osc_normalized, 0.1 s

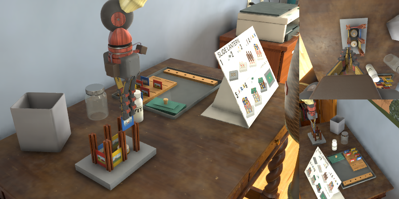R 658 287 182, -1 -3 -100, 93 -38 0, 2. Base. Camera 350 1041 629, 27 -85 -45, -96 -28 -3

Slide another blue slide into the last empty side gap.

[-0.002, -0.002, -0.015, 0.000, 0.000, 0.000, 1.00, 0.000, 0.000, 0.000]
